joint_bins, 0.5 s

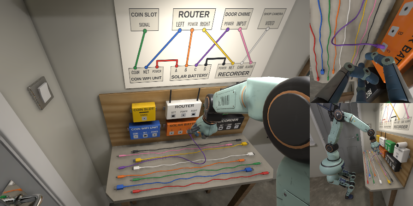R joints 10 16 100 3 37 1, 521 -96 897, 25 -5 -97, 94 -21 26, 29, tips 0 29 102, 17 9 146, -17 9 147. Torso joints 159. Base. Head -8 34. Camera 69 198 1428, 82 -11 -56, -13 -99 0

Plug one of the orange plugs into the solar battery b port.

149 136 125 121 138 183 51 128 128 128 128 128 128 128 128 128 128 128 128 128 128 128
